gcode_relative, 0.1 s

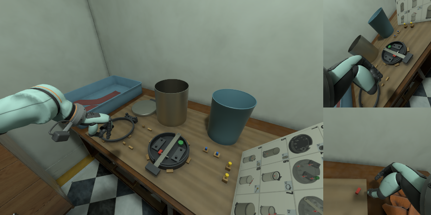R 659 -465 933, 33 26 -91, 61 -79 -1, 19, tips 13 18 105, 13 61 105, 5 37 62. L 421 298 1015, 0 0 -100, -87 50 0, 0, tips 18 -37 67, 14 -41 105, 5 -36 62. Base. Camera 183 24 1332, 79 24 -56, 26 -96 -5

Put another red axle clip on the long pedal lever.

T1 G91 G1 X6.2 Y3.2 Z-17.7 A0.0 B0.0 C0.0 S18.6
